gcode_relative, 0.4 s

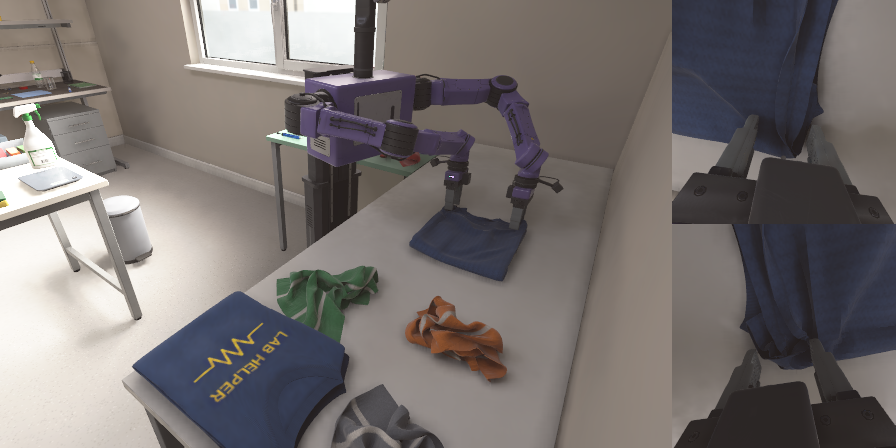R 318 204 817, 10 -8 -99, 29 -95 11, 58. L 522 270 812, 9 -9 -99, -29 95 -11, 58. Base. Camera 999 -832 1416, -69 53 -50, 61 79 0

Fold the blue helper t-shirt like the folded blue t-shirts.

T1 G91 G1 X1.8 Y-4.2 Z-0.2 A0.0 B0.0 C0.0 S39.7
T2 G91 G1 X0.8 Y-4.6 Z-0.6 A0.0 B0.0 C0.0 S40.1
